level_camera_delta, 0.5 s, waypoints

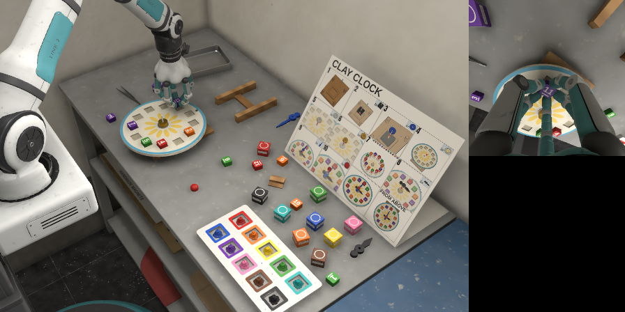R -204 982 1286, 0 100 0, 28 0 -96, 20, tips 0 -18 146, 19 -6 146, 11 15 146, -11 14 146, -17 -5 146. Base. Camera 1838, -2 69 73, 100 3 0

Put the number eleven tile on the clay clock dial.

R502502500500502500486t500508496i487504494m495492495r508495496l508498497 B500500500
